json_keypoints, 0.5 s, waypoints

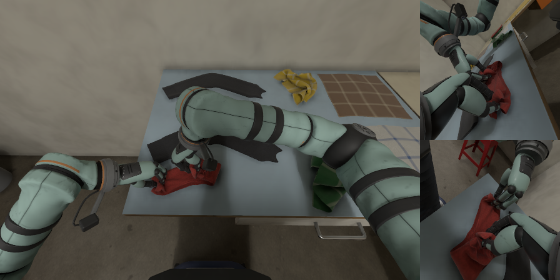R 427 38 155, -2 -37 -93, 8 92 -38, 0, tips 14 37 103, 19 47 105, 4 45 103. L 396 130 144, 12 -23 -97, -44 86 -26, 1, tips 13 -29 105, 17 -42 105, 7 -43 105. Base. Head 0 38. Camera 226 1 567, 58 0 -82, 0 -100 0
{"right": {"points": [430.0, 83.3, 265.8, 426.4, 29.1, 158.3, 427.9, 47.6, 150.8], "thumb": [14.2, 36.6, 102.6], "index": [18.8, 46.6, 104.6], "middle": [4.4, 44.5, 103.2]}, "left": {"points": [381.2, 157.4, 259.9, 391.1, 139.1, 141.2, 400.4, 121.2, 146.6], "thumb": [13.4, -28.9, 104.6], "index": [17.5, -42.4, 105.1], "middle": [7.0, -42.6, 105.1]}, "base": [0.0, 0.0, 0.000], "head": [-0.001, 0.663]}

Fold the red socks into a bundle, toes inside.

{"right": {"points": [429.9, 84.9, 267.8, 425.8, 24.5, 162.8, 428.3, 55.4, 150.2], "thumb": [12.6, 23.9, 104.8], "index": [17.3, 54.0, 105.8], "middle": [3.5, 54.3, 105.5]}, "left": {"points": [381.4, 157.3, 259.2, 391.4, 138.6, 140.7, 400.3, 121.4, 145.9], "thumb": [17.0, -62.2, 86.9], "index": [15.7, -22.5, 93.5], "middle": [4.2, -33.1, 99.2]}, "base": [0.2, 0.2, 0.000], "head": [0.001, 0.663]}
